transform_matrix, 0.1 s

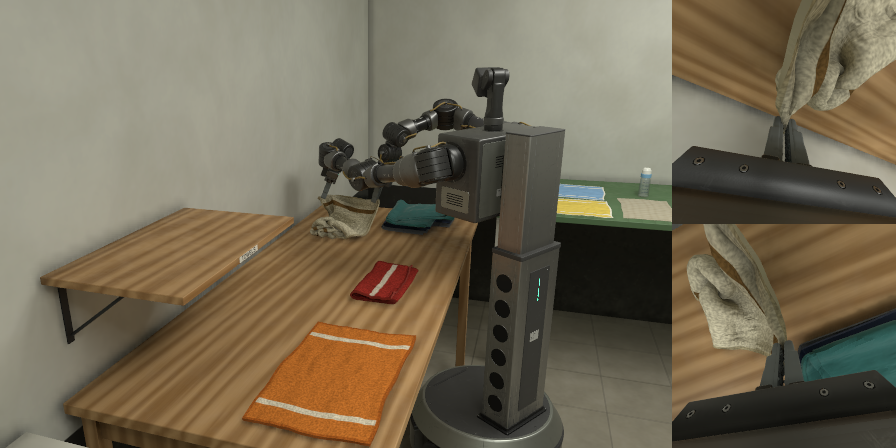R 562 73 132, 29 12 -95, 41 -91 0, 4. L 722 214 141, 24 28 -93, -75 66 0, 5. Base. Camera -1174 1568 765, 76 -57 -31, -60 -80 -2
right matrix: 0.868 0.407 0.285 0.562 0.387 -0.914 0.124 0.073 0.311 0.003 -0.950 0.132; gripper: 0.004
left matrix: -0.609 -0.755 0.243 0.722 -0.699 0.656 0.284 0.214 -0.374 0.003 -0.927 0.141; gripper: 0.005
base: 0.000 0.000 0.000

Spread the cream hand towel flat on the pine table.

right matrix: 0.867 0.410 0.283 0.563 0.391 -0.912 0.123 0.074 0.309 0.004 -0.951 0.131; gripper: 0.002
left matrix: -0.608 -0.756 0.241 0.722 -0.700 0.654 0.285 0.214 -0.374 0.004 -0.928 0.140; gripper: 0.000
